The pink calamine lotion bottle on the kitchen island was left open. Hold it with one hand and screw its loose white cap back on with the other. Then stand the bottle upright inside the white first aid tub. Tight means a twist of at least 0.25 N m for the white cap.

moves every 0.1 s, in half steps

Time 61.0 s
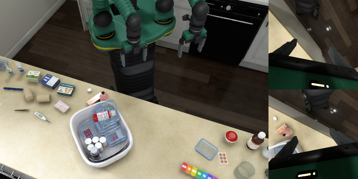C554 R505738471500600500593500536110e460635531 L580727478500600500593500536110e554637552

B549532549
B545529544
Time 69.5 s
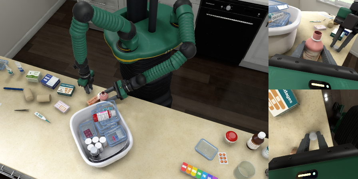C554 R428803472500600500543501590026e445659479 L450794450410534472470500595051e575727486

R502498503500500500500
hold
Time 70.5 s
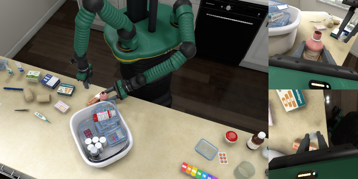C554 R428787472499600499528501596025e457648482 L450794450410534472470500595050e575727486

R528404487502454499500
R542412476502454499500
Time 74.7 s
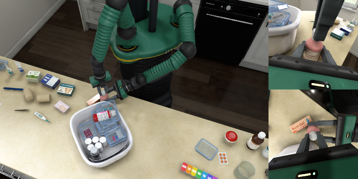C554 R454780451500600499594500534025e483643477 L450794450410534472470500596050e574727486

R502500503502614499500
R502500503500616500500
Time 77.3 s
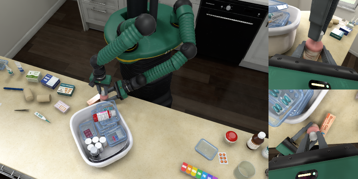C554 R455781451500600500402500520026e513660458 L450794450410534473472500596050e575728486

hold
L499496503500498500525
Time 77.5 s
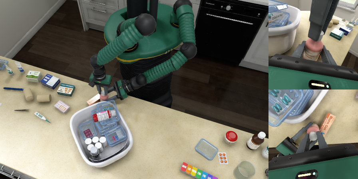C554 R455781451500600500402500520026e513660458 L450794450410534473471500596050e575728486

L500496500
R499496503
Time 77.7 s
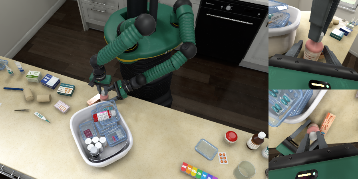C554 R455781451500600500402500521026e513661458 L450794450410534473471500596071e575728486

hold
R499494503500500500500 L502498503
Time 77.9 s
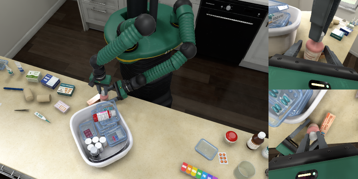C554 R455781451500600500402500521026e513661458 L450794449410534473471500596075e575727486

R501482502 L509496506
R502464503 L518492510
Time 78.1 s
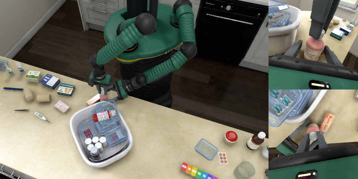C554 R454779451500600500402500521026e514660458 L451794450410534472471500596075e575727486

R502440503 L532486513
R502418503 L544482517e539484499
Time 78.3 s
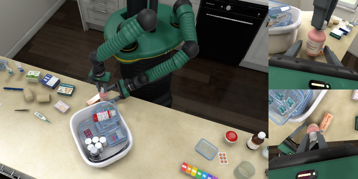C554 R454772451500600500402500521026e516657462 L455792451410534472471500596075e578725486

R502398503500498500500 L553478521
R502388503500496500500 L557476523
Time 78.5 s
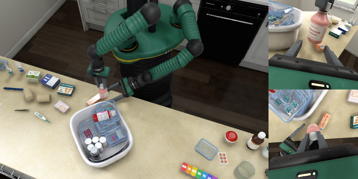C554 R455761451500600499402500520026e519654468 L461790453410534472470500596075e583722486

R501386502500492500500e532486544 L552478519
R501386497500488500500 L541484517
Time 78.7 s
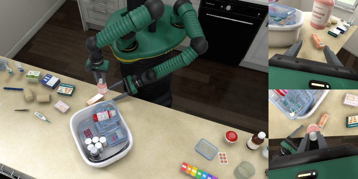C554 R455749451500600499401500517026e523652474 L466789455410534472470500595075e588719486

R500388486502488499500 L528488511
R503396470502488499500 L517492508
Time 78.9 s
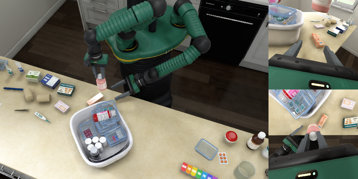C554 R455738449500600500401500513026e525651477 L469788456410534472470500596075e591717487

R506416442500486500500
R509438416500486500500
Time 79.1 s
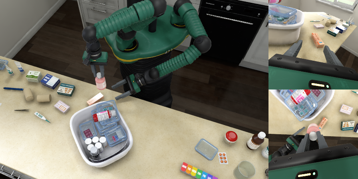C554 R456730442500600500400500508026e525651478 L469788456410534472470500596075e592717487

R510464399500488500500 L499496503
R512482391497488499500
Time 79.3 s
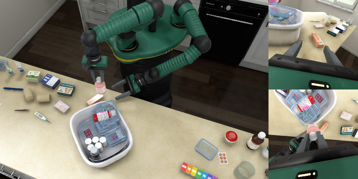C554 R457727431500600501400500504026e523652474 L469787456410534472471500596075e592717487

R513494388497488499500
R514496390497486499500
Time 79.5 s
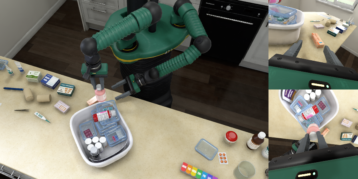C554 R458727422500600501400500500026e520654469 L469788456410534472471500596075e592717487

R514498390497486499500
R514498390496488500500
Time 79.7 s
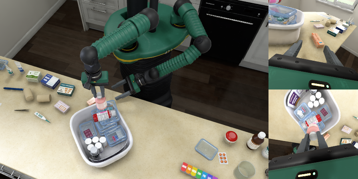C554 R460727407500600501400500494026e517657463 L469788456410534472471500596075e592717487

R514498390496488500500
R514498390497486499500
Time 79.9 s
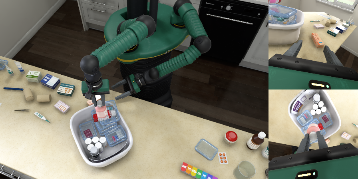C554 R461727396500600501401500490026e513661457 L469788456410534472471500596075e592717487

R514506390497486499500
R514518394497488499500
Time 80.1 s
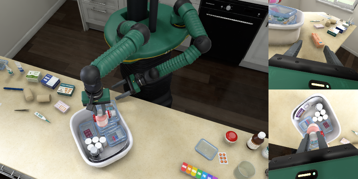C554 R462728384500600501401500485026e507667450 L469788456410534472471500596075e592717487

R513542407497488499500
R509562424497488499500
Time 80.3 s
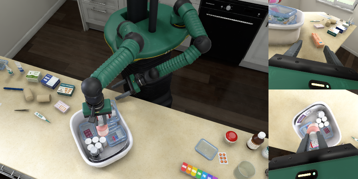C554 R464733374500600501402500481026e501674444 L469788456410534472471500596075e592717487

R507568446496488498500
R506564468496490498500e484550475
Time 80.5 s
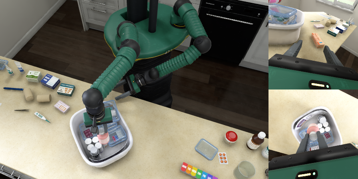C554 R464741369500600501403500477026e497680441 L469788456410534472471500596075e592717487

R505548485497494499500
R504530495498496501500
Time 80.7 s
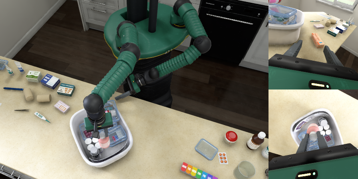C554 R464745367500600501403500476026e497684439 L469788456410534472471500596075e592717487

R503512501
R502502503
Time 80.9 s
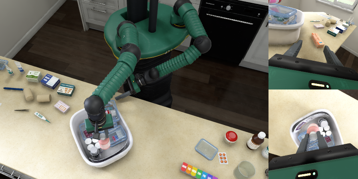C554 R464747367500600500403500475026e497684439 L469788456410534472471500596075e592717487

hold
hold
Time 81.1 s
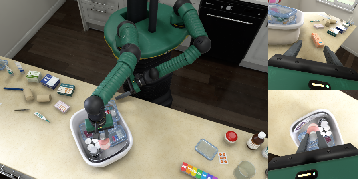C554 R464748367500600500403500475026e497685439 L469788456410534472471500596075e592717487

hold
hold
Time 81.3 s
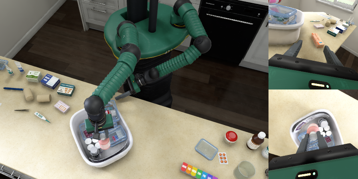C554 R464748367500600500403500475026e497685439 L469788456410534472471500596075e592717487

R501494506
hold
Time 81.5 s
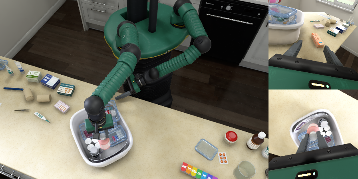C554 R464748367500600500403500475026e497684439 L469788456410534472471500596075e592717487

hold
hold
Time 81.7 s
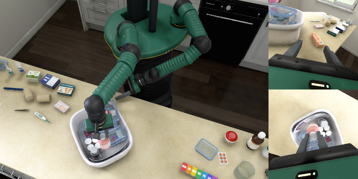C554 R464747367500600500403500475026e497684439 L469788456410534472471500596075e592717487

R501504506
R501518506
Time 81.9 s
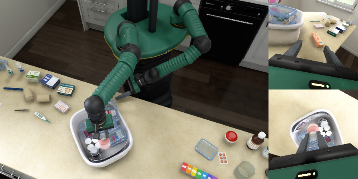C554 R465749367500600500403500474026e498684439 L469788456410534472471500596075e592717487

R503538505
R502554503
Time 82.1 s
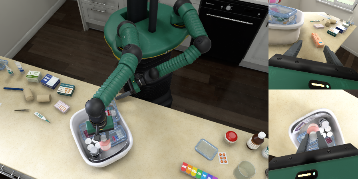C554 R465754367500600500403500475026e499686438 L469788456410534472471500596075e592717487

R502572503
R503582505
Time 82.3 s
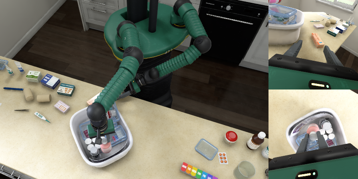C554 R465762367500600500403500475026e500688438 L469788456410534472471500596075e592717487

R503576505
R503564505
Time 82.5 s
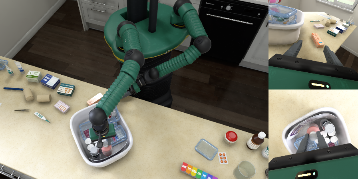C554 R465771367500600500403500475026e501692437 L469788456410534472471500596075e592717487

R501548506
R500532504
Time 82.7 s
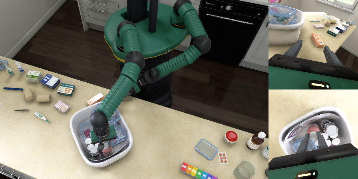C554 R465776367500600500403500474026e502694436 L469788456410534472471500596075e592717487

R500520504e496522493
R500512504e497520495
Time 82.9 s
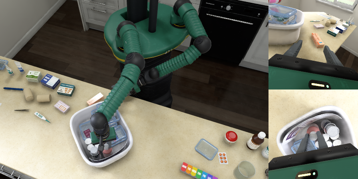C554 R465779367500600500403500475026e502696436 L469788456410534472471500596075e592717487

R502508503
hold
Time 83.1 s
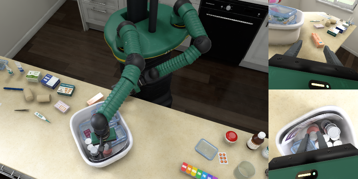C554 R465780367500600500403500475026e502697436 L469788456410534472471500596075e592717487

R500498504
R500498504
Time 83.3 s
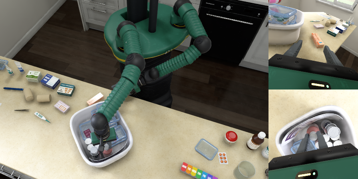C554 R465780367500600500403500475026e502697436 L469787456410534472471500596075e592717487

hold
hold
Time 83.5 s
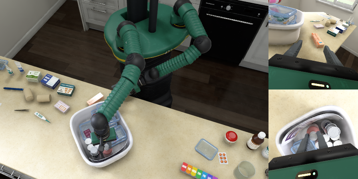C554 R465780367500600500403500475026e502697436 L469787456410534472471500596075e592717487

R502498503500500500510
hold
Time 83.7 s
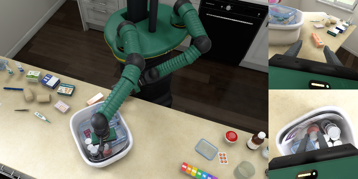C554 R465780367500600500403500475035e502697436 L469788456410534472471500596075e592717487

hold
R500496504
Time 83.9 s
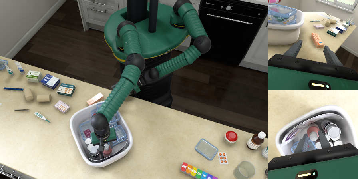C554 R465780367500600500403500475036e502697436 L469788456410534472471500596075e592717487

R500490504
R500476504
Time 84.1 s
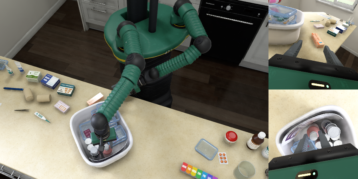C554 R465779367500600500403500475036e502697436 L469788456410534472471500596075e592717487

R500456504
R501432506
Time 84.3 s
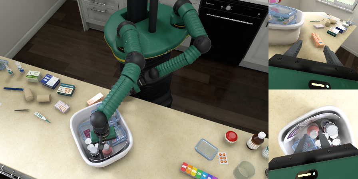C554 R465774367500600500403500475036e502695436 L469788456410534472471500596075e592717487

R505414516
R511406533
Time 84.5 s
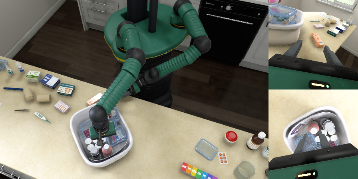C554 R466765369500600500403500475036e503690438 L469788456410534472471500596075e592717487

R516414544e532448525
R517430550e535456525
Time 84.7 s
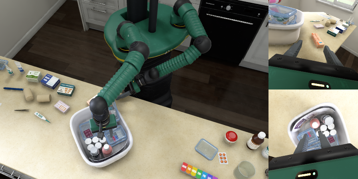C554 R467757374500600499403500475036e507683441 L469787456410534472471500596075e592717487

R516452544
R511468533
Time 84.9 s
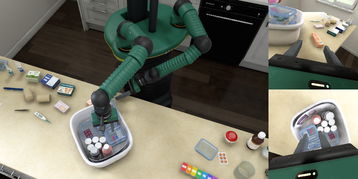C554 R469752378500600499403500475036e511679444 L469787456410534472471500596075e592717487

R506482520
hold
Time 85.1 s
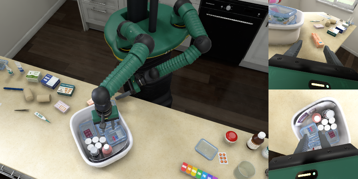C554 R469751379500600499403500475036e512677445 L469787456410534472471500596075e592717487

hold
hold
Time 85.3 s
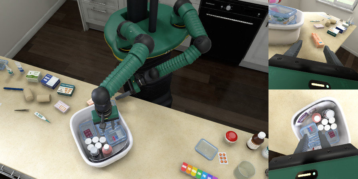C554 R469751379500600500403500475036e512677445 L469788456410534472471500596075e592717487

R500496504
hold
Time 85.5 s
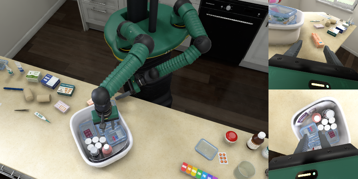C554 R469751379500600500403500475036e512677445 L469788456410534472471500596075e592717487

R500496504
hold
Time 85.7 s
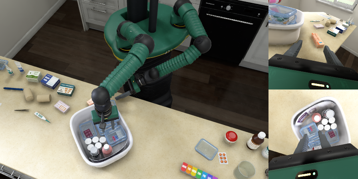C554 R469751379500600500403500475036e512677445 L469788456410534472471500596075e592717487

hold
hold
